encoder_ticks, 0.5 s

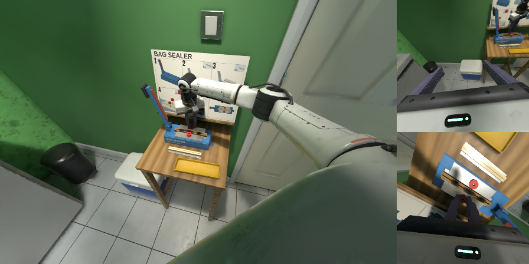R joints 76 27 -79 58 -110 84 -132, 623 -248 92, 11 -8 -99, 29 96 -4, 23. L joints -18 48 65 125 -85 89 -22, 383 426 340, 76 -37 -54, -46 -89 -4, 128. Torso joints 351. Base. Head -28 46. Camera 141 -38 582, 62 -32 -72, -46 -89 0
2910,2352,1147,2709,796,3003,546,23,1846,2597,2785,3474,1083,3059,1799,128,351,0,0,2048,1735,2568

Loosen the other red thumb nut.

2924,2348,1121,2705,811,2999,280,38,1846,2597,2784,3474,1083,3059,1800,128,351,0,0,2048,1735,2568
